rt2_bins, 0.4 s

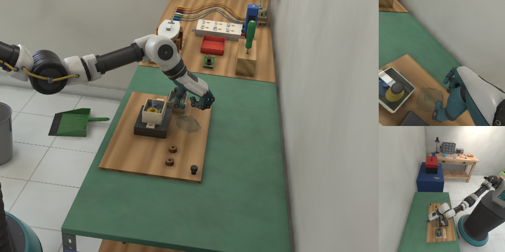R 707 -319 63, 0 0 -100, 90 -43 0, 29, tips 17 17 108, 16 78 109, 7 44 75, -10 40 66, -21 39 60. Base. Camera 52 -1354 791, 45 71 -54, 87 -48 9

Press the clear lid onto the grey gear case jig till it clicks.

0 128 128 116 128 128 128 221 128 132 128 129 123 128 128 128 128 128 128 128 128 128 128 128 128 128
